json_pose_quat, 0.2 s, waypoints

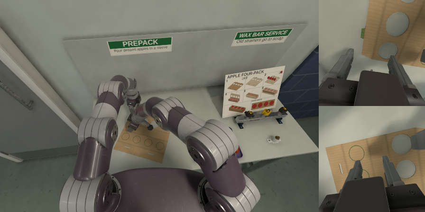R 447 170 68, 11 39 -92, 95 -30 -1, 48. L 591 163 66, -1 -1 -100, -97 26 1, 80. Base. Head 0 53. Camera 19 2 857, 60 0 -80, 0 -100 0
{"right": {"position": [0.447, 0.170, 0.068], "rotation": [0.127, -0.790, -0.578, -0.161], "gripper": 0.048}, "left": {"position": [0.591, 0.163, 0.066], "rotation": [0.008, 0.608, -0.794, 0.000], "gripper": 0.080}, "base": [0.000, 0.000, 0.000], "head": [0.001, 0.929]}

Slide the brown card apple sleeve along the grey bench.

{"right": {"position": [0.449, 0.175, 0.067], "rotation": [0.130, -0.783, -0.584, -0.168]}, "left": {"position": [0.593, 0.163, 0.066], "rotation": [0.006, 0.602, -0.799, 0.003]}, "head": [0.000, 0.926]}
